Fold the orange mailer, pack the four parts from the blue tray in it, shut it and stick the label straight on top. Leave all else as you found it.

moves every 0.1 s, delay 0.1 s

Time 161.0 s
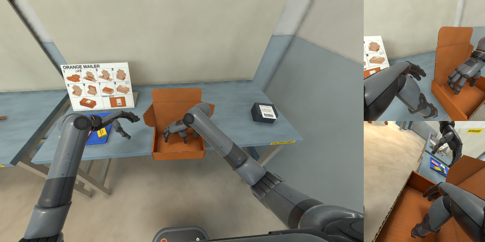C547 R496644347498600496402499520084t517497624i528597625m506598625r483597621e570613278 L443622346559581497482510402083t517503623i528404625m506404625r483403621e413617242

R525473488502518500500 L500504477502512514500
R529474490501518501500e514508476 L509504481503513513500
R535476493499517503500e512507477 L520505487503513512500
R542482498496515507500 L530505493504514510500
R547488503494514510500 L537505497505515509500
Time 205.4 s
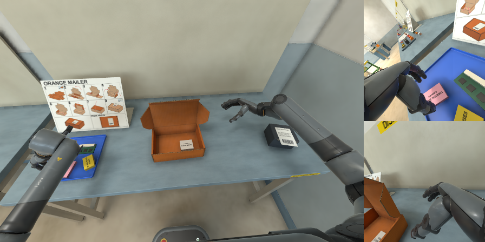C547 R563620374422562493482487597083t517497624i528596625m506597625r483596621e616586265 L363643315500600500600500499066t516495624i527412625m506412624r484412621e397607225

hold
L500508501
L500516501
L501520501500501500500
L500520501
L500517500
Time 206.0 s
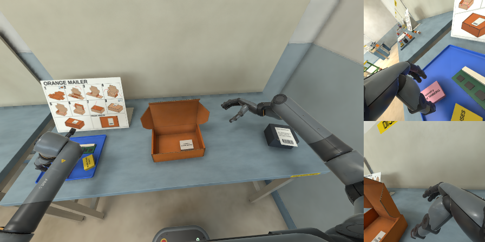C547 R563620374422562493482488597083t517497624i528596625m506597625r483596621e616586265 L364650315500600500600500498066t516495624i527412625m506412624r484412621e399608225

L501514500
L500513500
L500511500
L500507500
hold
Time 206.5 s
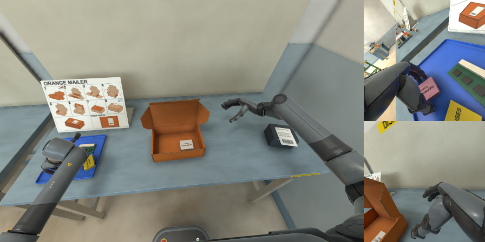C547 R563620374422562493482487597083t517497624i528596625m506597625r483596621e616586265 L364657315500600500600500498066t516495624i527412625m506412624r484412621e400609225

Lt501500500
hold
Lt501498500i500502500m500503501r500502500
Lt500495500i500504500m500505500r500504500
Li500504500r500504500
Lt500496500i500505500m500505500r500505500
Lt500496500i500505500m500505500r500505500
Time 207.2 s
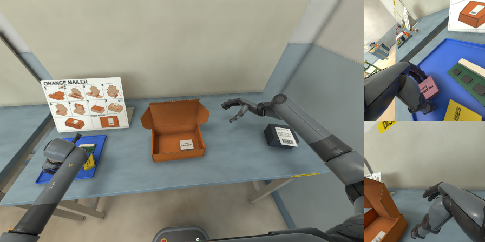C547 R563620374421562493482487597083t517497624i528596625m506597625r483596621e616586265 L364657315500600500600500498058t517492624i527416625m506417624r484416621e400610225

Lt500496500i500505500m500505500r500505500
Lt500496500i500505500m500505500r500505500
Lt500496500i500505500m500505500r500505500
Lt500495500i500505500m500505500r500505500
Li500505500m500501500r501506500
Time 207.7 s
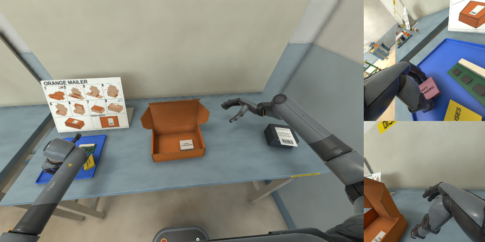C547 R563620374421562493482487597083t517497624i528596625m506597625r483596621e616586265 L364657315500600500600500498049t517488624i526423625m506423625r485423621e400610225

Lt501500500i499506500m500499500r501506500
Lt500496500i500502500m500501500r500501499
Lt500489499i500504499m500503499r500502499
Lt500483498i500506498m500505499r500502499
Li499507498r500502500
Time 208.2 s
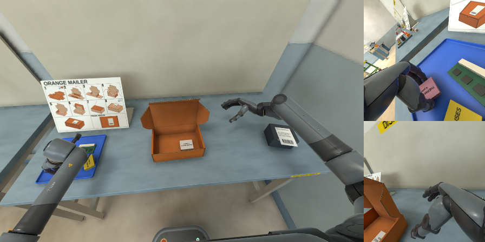C547 R563620374421562493482487597083t517497624i528596625m506597625r483596621e616586265 L364657315500600500600500498046t517488624i526425625m506425624r485426621e400610225

Lt501483498i499508499m500505499
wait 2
L499491500
L499480500e494494499
L500470500e492492500
L501464500500501500500
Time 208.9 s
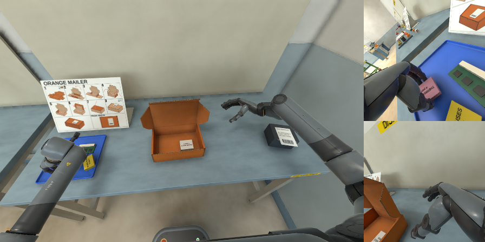C547 R563620373422562493482488597083t517497624i528596625m506597625r483596621e616586265 L364654315500600500600500498045t517487624i526425625m506425624r485426621e399609224

L504463502500502500500
L509465507500503500500
L521472515500507500500
L532480523499512500500
L540488528499514500500e499499519
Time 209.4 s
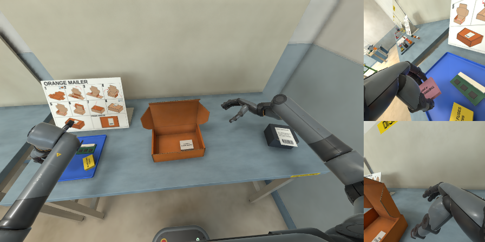C547 R563620374422562493482487597083t517497624i528596625m506597625r483596621e616586265 L368636319500600500600500492045t517487624i526425625m506425624r485426621e396606228

L543493529500515500500e500499520
L543495530500516500500
L543496530500516499500
L544496527500516499500
L546496523500516499500
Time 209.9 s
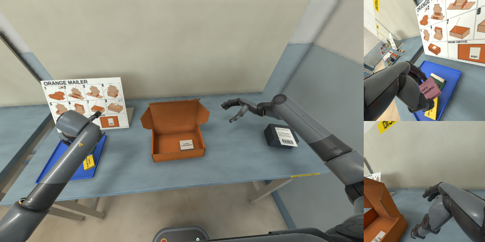C547 R563620374422562493482488597083t517497624i528596625m506597625r483596621e616586265 L391632335499600499593500464045t517487624i526425625m506425624r485426621e398606240

L549496514501516500500e505501513
L551497504501517500500e504502506
L551497494500517499500e505504501
L551498488500516499500e505505498
L550499487500515500500e505505499
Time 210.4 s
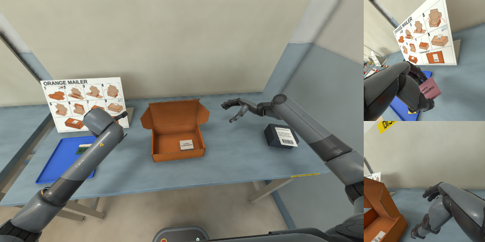C547 R563620373422562493482488597083t517497624i528596625m506597625r483596621e616586265 L418630340500600500577500437045t517487624i526425625m506425624r485426621e401608246

L551498487500515500500e507505501
L551498487500516499500e508505503
L551498487499516499500e508505506
L551498489499516500500e510504510
L551499492500516500500e512504514
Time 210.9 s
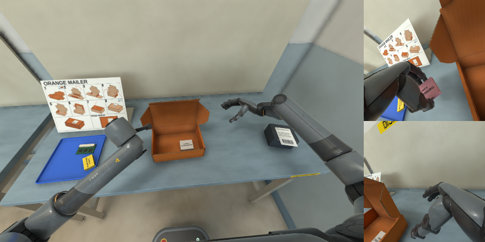C547 R563620374421562493482488597083t517497624i528596625m506597625r483596621e616586265 L449629333499600500553500415045t517487624i526425625m506425624r485426621e406611249

L552501500500516499500e515503519
L551502508500516499500
L549503516500516499500
L547504519499515500500
L541503518500513500500
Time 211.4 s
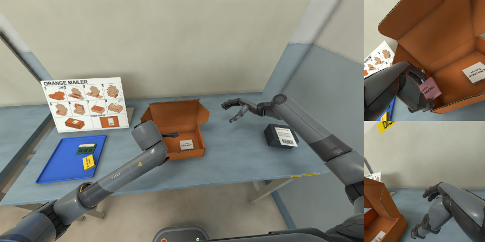C547 R563620374422562493482487597083t517497624i528596625m506597625r483596621e616586265 L476630336499600500525500403045t517487624i526425625m506425624r485426621e416611262

L531502515500510499500t500484498r500503499
L517501508500506499500
hold
L499500500
hold
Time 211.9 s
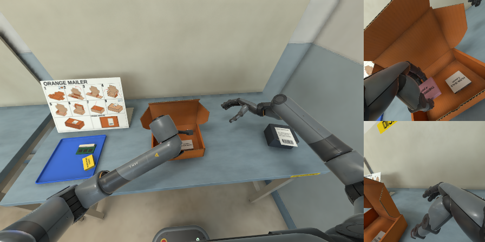C547 R563620373421562493482488597083t517497624i528596625m506597625r483596621e616586265 L488631341499600500513500401045t517487624i526425625m506425624r485426621e421611267

hold
hold
L500510502e497499499
L499521505e496500497
L498529507e498503495
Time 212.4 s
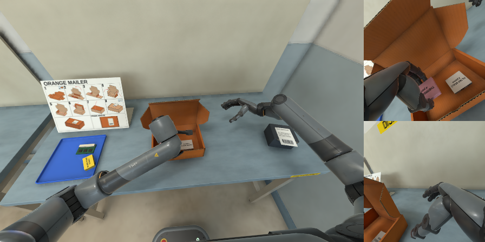C547 R563620374421562493482487597083t517497624i528596625m506597625r483596621e616586265 L488633341500600500513500401045t516487624i526425625m506425624r485426621e420611266

L498533508e499504494
L499531506e500503494
L500526503e500503495
L500523501
L499522500
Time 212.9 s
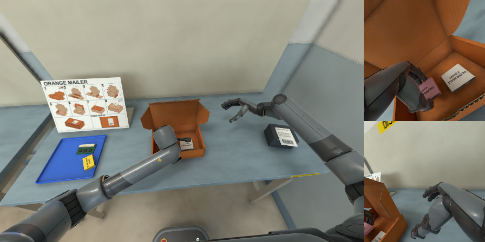C547 R563620373422562493482488597083t517497624i528596625m506597625r483596621e616586265 L487649344500600499513499401045t516487624i526425625m506425624r485426621e420612264

L500519500
L500514499
L500507500
L500502500
hold
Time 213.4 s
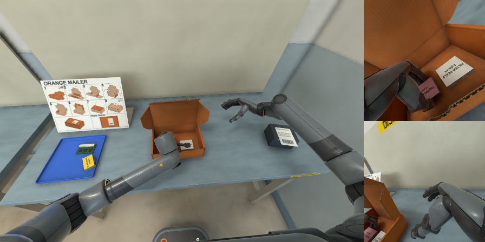C547 R563620374422562493482487597083t517497624i528596625m506597625r483596621e616586265 L487658345500600500513500401045t516487624i526425625m506425624r485426621e421613262

hold
Lt500492499i500504499m500502499r500501500
Lt501500500i500501500m500501500r500501500
Lt500501500i500499500m500499500r500499500
Lt500501500i500498500m500498500r500498500
Lt500501500i500497500m500497500r500497500
Lt500502500i500497500m500497500r500497500
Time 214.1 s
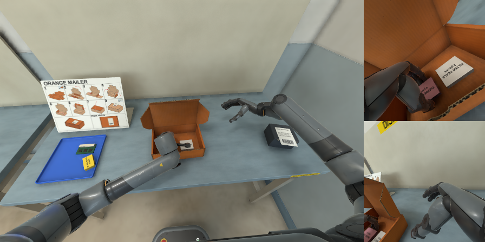C547 R563620374421562493482487597083t517497624i528596625m506597625r483596621e616586265 L487658344500600500513500401049t517489624i526423625m506424624r485424621e421613262

Lt500503500i500497500m500497500r500497500
Lt500502500i500497500m500497500r500497500
L500499500t500498500i500497500m500497500r500496500
L500498500
L500491500
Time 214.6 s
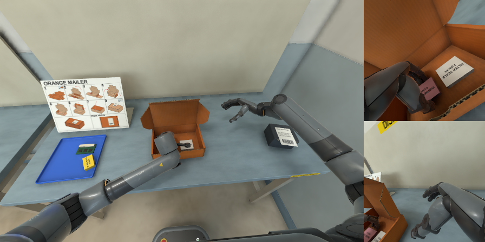C547 R563620374421562493482487597083t517497624i528596625m506597625r483596621e616586265 L487657345500600500513500401055t517491624i527419625m506419624r484419621e421613262

L500481499
L500471498t500499500
L500465498e497494508
L500471499
L500486500
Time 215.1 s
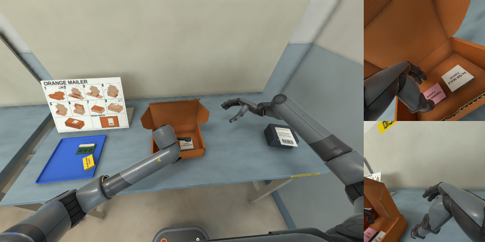C547 R563620374421562493482487597083t517497624i528596625m506597625r483596621e616586265 L487644344500600500513500401054t517489624i527418625m506418624r484418621e420612264

L500497500
hold
hold
L497484497t500494500i499506500m500505500r501506500
L491470494t500489500i499511500m500511500r501511500
L479470488t500488500i499512500m500512500r501512500
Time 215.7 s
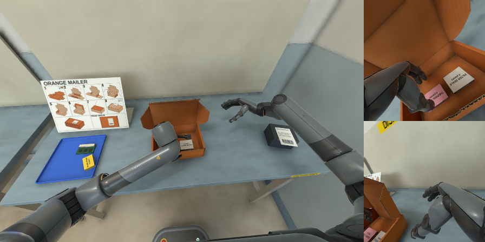C547 R563620373421562493482488597083t517497624i528596625m506597625r483596621e616586265 L487640343500600500513500401052t517488624i527420625m506419624r484419621e420611265

L468478481499501500500t500489500i500505500m500510500r500505500
L460486478t500497500i499505500m500505500r500505500e468494475
L455493477t500497500m500503500e464492468
L452497482499501500500m500501500
L451498489t501493498i500504499m500502499
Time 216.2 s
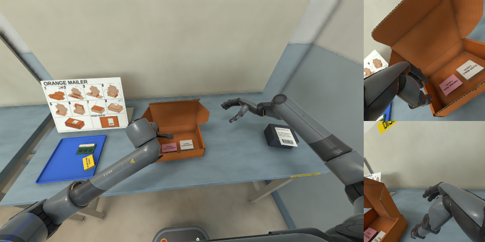C547 R563620374421562493482487597083t517497624i528596625m506597625r483596621e616586265 L469629334500600500512500401026t517475624i525432625m506433624r486432621e406608254

L450499498t500499500i500501500m500501500
L449500505499500500500m500500501
L449501510m500499501
L449501511499501500500
L449501511
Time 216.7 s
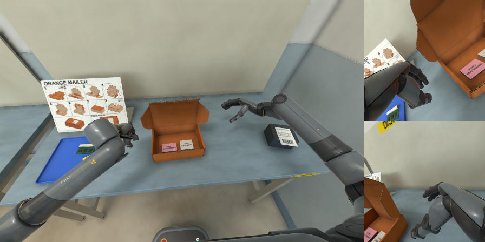C547 R563620374421562493482487597083t517497624i528596625m506597625r483596621e616586265 L442628333501600498511498401023t517473624i525434625m506434625r486433621e392601239

L449501511499500501500e486482489
L450501511
L450500511500500500500
L450501510500501500500
L449501510499501500500
